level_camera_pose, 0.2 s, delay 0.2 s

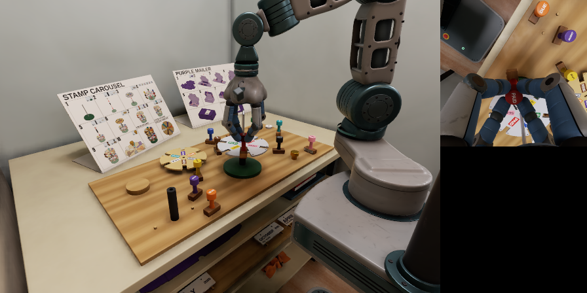R 60 265 628, -1 100 1, -50 -1 86, 20, tips 0 -19 157, 20 0 157, 0 20 157, -20 0 157. Base. Camera 452, -1 43 90, 100 2 0
R515566407499600501450499586020t500500500i500500500m500500500r500500500 B500500500

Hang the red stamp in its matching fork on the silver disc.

R534563427500600500423500564005t500512494i482500491m500483491r518500491
